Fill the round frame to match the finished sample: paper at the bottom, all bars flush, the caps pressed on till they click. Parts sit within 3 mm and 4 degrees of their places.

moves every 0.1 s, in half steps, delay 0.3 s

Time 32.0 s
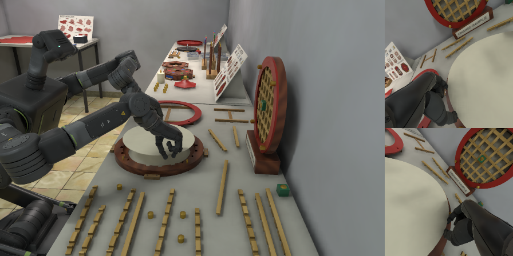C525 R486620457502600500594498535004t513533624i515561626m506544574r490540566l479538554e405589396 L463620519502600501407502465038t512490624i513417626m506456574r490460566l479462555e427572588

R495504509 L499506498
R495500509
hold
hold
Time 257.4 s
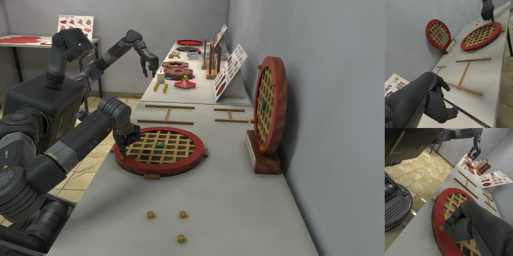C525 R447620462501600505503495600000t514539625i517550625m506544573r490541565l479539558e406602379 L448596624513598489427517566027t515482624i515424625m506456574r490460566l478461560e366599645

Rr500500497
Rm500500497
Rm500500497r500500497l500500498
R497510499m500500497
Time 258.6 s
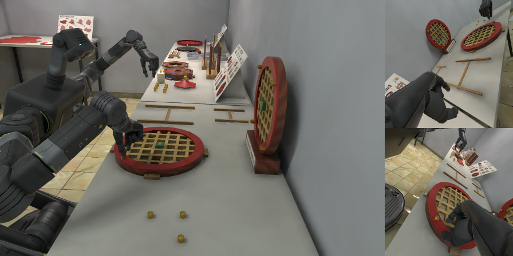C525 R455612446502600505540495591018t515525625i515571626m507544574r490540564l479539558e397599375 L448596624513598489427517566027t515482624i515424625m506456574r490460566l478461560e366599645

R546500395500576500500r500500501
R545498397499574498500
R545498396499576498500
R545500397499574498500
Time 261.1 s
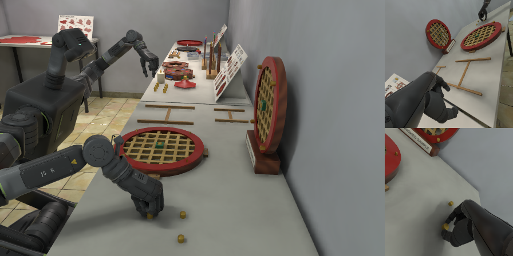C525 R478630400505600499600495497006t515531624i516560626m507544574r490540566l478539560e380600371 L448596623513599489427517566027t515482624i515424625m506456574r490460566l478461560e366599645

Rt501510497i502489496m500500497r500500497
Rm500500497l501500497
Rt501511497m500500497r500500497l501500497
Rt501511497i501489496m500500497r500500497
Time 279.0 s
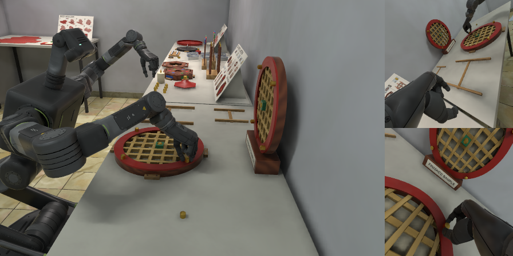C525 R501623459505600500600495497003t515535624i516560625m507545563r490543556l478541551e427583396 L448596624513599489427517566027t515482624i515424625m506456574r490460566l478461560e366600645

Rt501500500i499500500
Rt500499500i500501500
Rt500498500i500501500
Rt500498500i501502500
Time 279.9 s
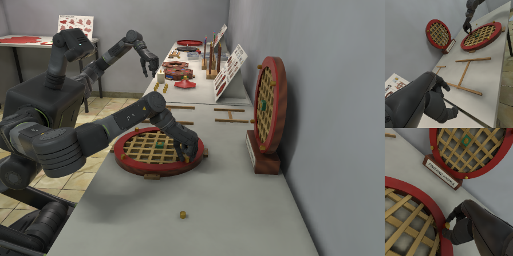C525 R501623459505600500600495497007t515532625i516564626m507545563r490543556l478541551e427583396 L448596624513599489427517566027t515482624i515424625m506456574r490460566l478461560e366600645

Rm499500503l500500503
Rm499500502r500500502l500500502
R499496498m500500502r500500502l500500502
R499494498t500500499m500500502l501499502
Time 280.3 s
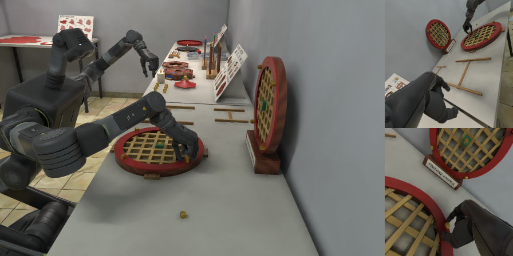C525 R501623459505600500600495497014t515526624i515566626m507544570r490540561l479540557e427583396 L448596624513599489427517566027t515482624i515424625m506456574r490460566l478461560e366600645

R499486498t500501500m500500502r500500502
R499474498t500503500m500500502r500500502
R499470498m500500502r500500502
R501478497
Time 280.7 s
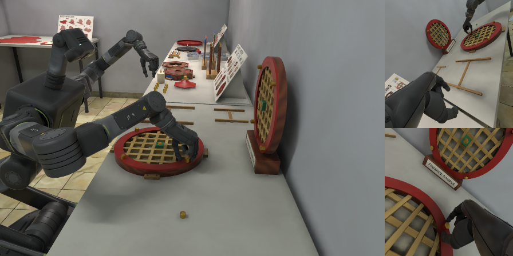C525 R501621459505600500600495497014t515526624i515566626m506543572r490540564l479539559e427583396 L448596624513599489427517566027t515482624i515424625m506456574r490460566l478461560e366600645

R503488496
hold
hold
hold
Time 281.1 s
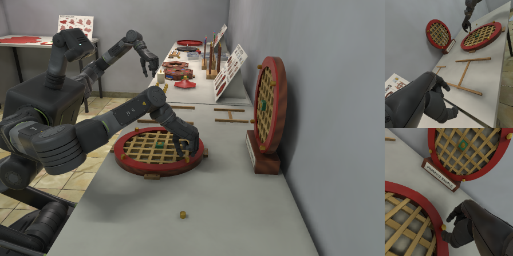C525 R501618459505600500600495497012t515528624i515566626m506543574r490540566l479539559e427582396 L448596624513599489427517566027t515482624i515424625m506456574r490460566l478461560e366600645

Rt500502500i500496500
R497500499t500504500i501493500
R497502499t500504500
Rt500504500i501493499
R499502498t500504500i501493500
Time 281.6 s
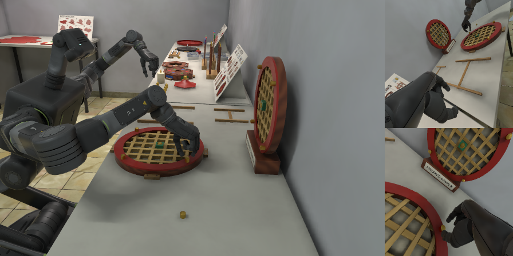C525 R501618459505600500600495497009t515530624i515563626m506543574r490540566l479539559e427582396 L448596624513599489427517566027t515482624i515424625m506456574r490460566l478461560e366600645

R499504498t500504500
R499508498t500504500i501495500
R497512499t500504500i500496499
R496512497t500504500
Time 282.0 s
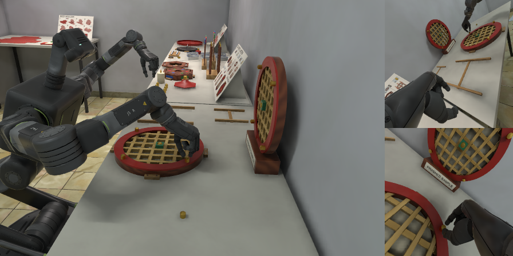C525 R501619459505600500600495497000t515535624i517554626m506544574r490540566l479539559e427582396 L448596624513599489427517566027t515482624i515424625m506456574r490460566l478461560e366600645

R496514497t500501500i500496499
R496516497t500505498i501492497m500500498r500500499l500500499
Rt501506498i502491497m500500497r500500497l500500497
R498516496m500500497
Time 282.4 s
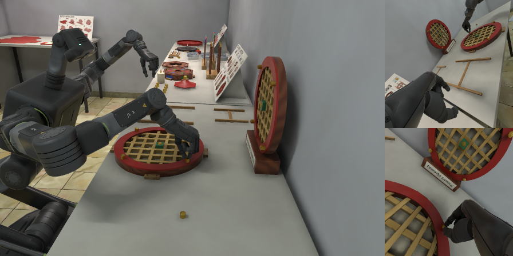C525 R501620459506600500600494497000t515537625i516553626m506544574r490540566l479539559e427583396 L448596624513598489427517566027t515482624i515424625m506456574r490460566l478461560e366599645

R496516497m500500497r500500497
Rm500500497r500500497l501501498
hold
Rm500500497r500500497l501501498
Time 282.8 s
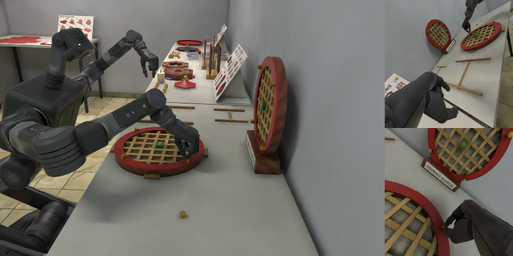C525 R501620459506600500600494497000t515537624i517552626m506544571r490540563l479539557e427583396 L448596624513599489427517566027t515482624i515424625m506456574r490460566l478461560e366599645

R496518497m500500497l500500498
hold
R496520497m500501498r499501499l500501498
R496522497
hold
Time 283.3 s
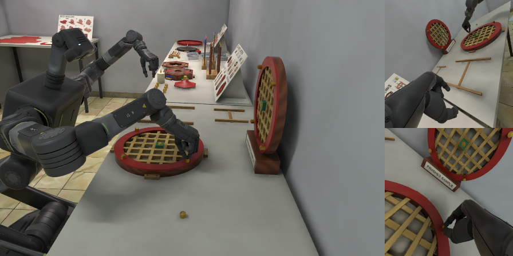C525 R501620459506600500600494497000t515537624i517552626m506544566r491540559l479540554e427583396 L448596624513599489427517566027t515482624i515424625m506456574r490460566l478461560e366599645

Rm500500499r500501499
hold
hold
R496524497
R496526497
hold
R496528497
hold
hold
R496530497
R496532497
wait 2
R496534497
hold
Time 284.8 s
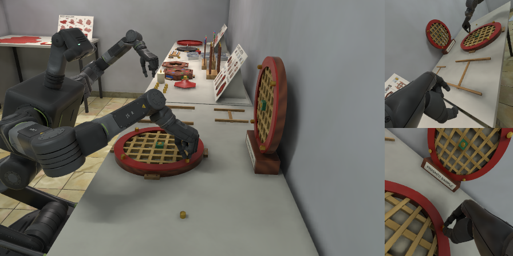C525 R501620459507600501600493497000t515537624i517552626m506545564r490542558l479541552e427584396 L448596624513598489427517566027t515482624i515424625m506456574r490460566l478461560e366599645

hold
R497508495t500503499i500496499
R497484486t500499500i500499500e496486500
R496462455i500501500e480484486
R492446421t500498500i500502500e456484466
R488458394t500494500i499510500m500499503r500500502l500499502
R488480381t500489500i498516500m500500506r500498503
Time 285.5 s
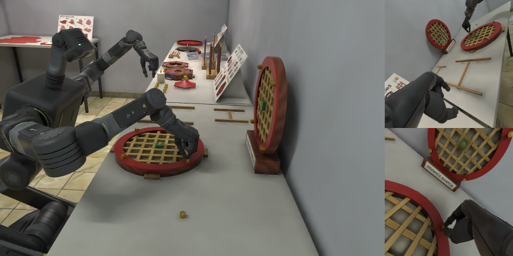C525 R502619458505600500600495497000t515537624i517552626m506545564r490542558l479541552e425582395 L448596624513599489427517566027t515482624i515424625m506456574r490460566l478461560e366600645

R490500376t500486500i498519500m500500506r500499506l500499505
R492502375t500490500i499512499m500500502l500499504
R492500375t500496500i499506500m500500502r500500504l500500503e445514465
R490500376m500500502l500500502
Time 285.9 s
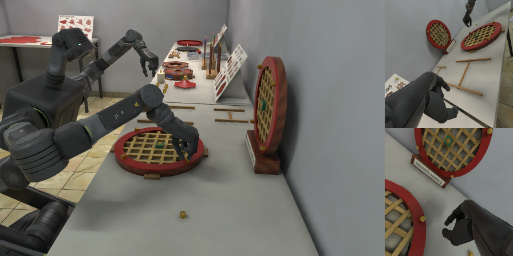C525 R500612438505600500600495497009t515529624i516561626m506544568r490540560l479540554e414584385 L448596624513598489427517566027t515482624i515424625m506456574r490460566l478461560e366599645

R489510378r500500502
R490526389m500500502
R493546419m500500502l501500501
R498554454
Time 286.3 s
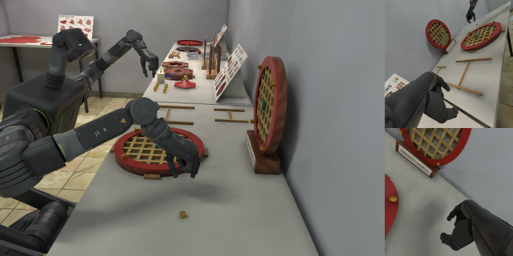C525 R499613412505600500600495497020t515523624i515571626m507544572r490540565l478539558e404587379 L448596624513599489427517566027t515482624i515424625m506456574r490460566l478461560e366600645

R499544485m500500502
R498526496
R498508501
hold
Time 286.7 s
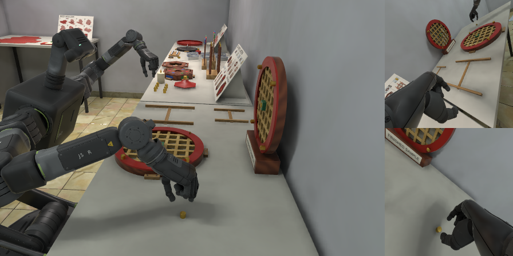C525 R499622400505600500600495497020t515523624i515571626m507544574r490540566l479539559e399592376 L448596623513599489427517566027t515482624i515424625m506456574r490460566l478461560e366600645

R497502499
hold
hold
hold
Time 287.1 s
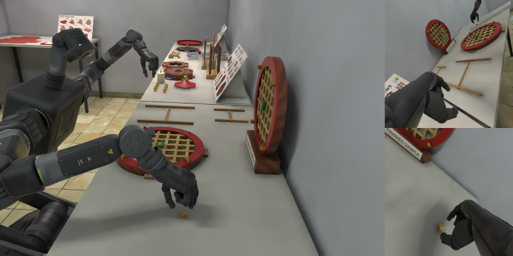C525 R498623400505600500600495497020t515523624i515571626m507544574r490540566l479539559e399592376 L448596623513599489427517566027t515482624i515424625m506456574r490460566l478461560e366600645

R502512504t500502500i500496500
R504526505t500504500i500494500
R504534505t500504500i500494500
R500526500t500504500i500494499
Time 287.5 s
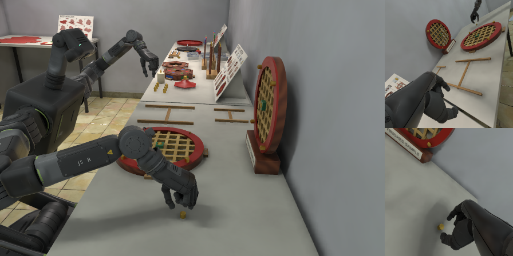C525 R499624400505600500600495497019t515523624i515570626m507544574r490540566l479539559e399592376 L448596623513599489427517566027t515482624i515424625m506456574r490460566l478461560e366600645

R497518499t500503500i501494500
R497510499t500503500i501494500
Rt500504500
Rt500504500i501494500
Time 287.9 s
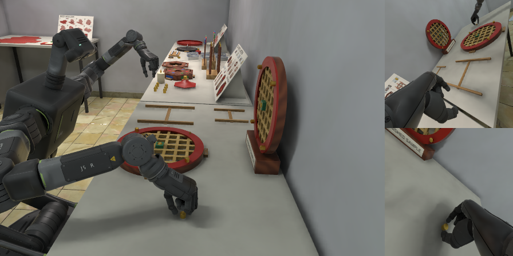C525 R499630401505600500600495497010t515528624i516562626m507544575r490540566l479539559e399594376 L448596623513599489427517566027t515482624i515424625m506456574r490460566l478461560e366600645

Rt500504500i501494500
Rt500501500i500497499
Rt500506498i500494497m500500498r500500499l500500499
Rt501510497i501490496m500500497r500500497l500500497
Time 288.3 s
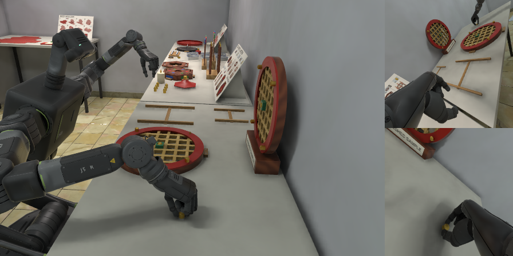C525 R499630401505600500600495497006t515530625i516558626m507544575r490540566l479539559e399594376 L448596623513599489427517566027t515482624i515424625m506456574r490460566l478461560e366600645

Ri502491497m500500497
Rt501511497i502490497m500500497r500500497
Rm500500497r500500497l501501498
R497482499m500500497l501501498
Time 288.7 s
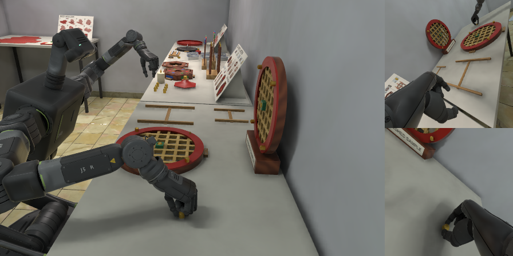C525 R499630401505600500600495497005t515531624i516557625m507544572r490540563l479540557e399594376 L448596623513599489427517566027t515482624i515424625m506456574r490460566l478461560e366600645

R497456499m500500497r500500497l500501498e506482504
R499426512e515472508
R502406535m500500497r500501497l500500498e524466513
R502416568e539464521
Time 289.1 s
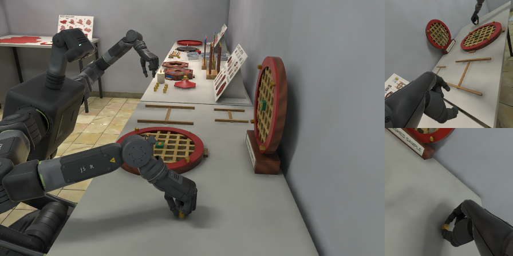C525 R499627401505600500600495497004t515531624i517557626m507544568r490540560l479541554e399593376 L448596623513599489427517566027t515482624i515424625m506456574r490460566l478461560e366600645

R506448602m500500497r500501498l500501498
R507478623
R506498631m500501497r499501499l500501499
R507498632
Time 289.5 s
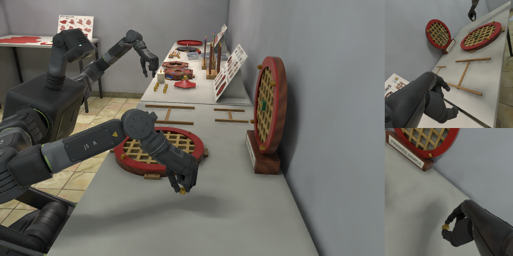C525 R500612416505600500600495497005t515531624i517557626m507544565r490541557l478541552e404587379 L448596623513598489427517566027t515482624i515424625m506456574r490460566l478461560e366599645

R505498633e567472550
R505498633r500501499l500500499
R505498632
R507500632
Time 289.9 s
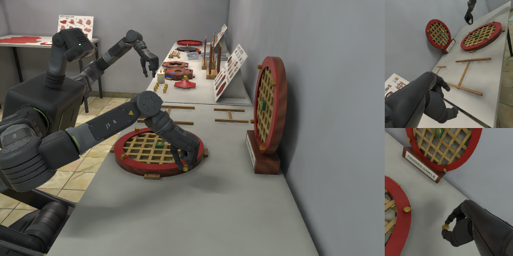C525 R501613441505600500600495497005t515531624i517557626m507545563r490542557l478542552e416583387 L448596624513599489427517566027t515482624i515424625m506456574r490460566l478461560e366599645

R506500631e568472580
R507498632
R505496632
R505498633
